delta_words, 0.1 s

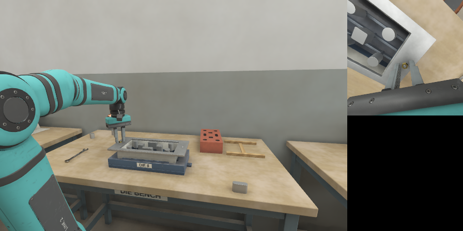R -274 301 812, 1 100 0, -81 0 -59, 22. Camera 408, 0 21 98, 100 1 0

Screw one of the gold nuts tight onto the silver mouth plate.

R away 1 ccw 27
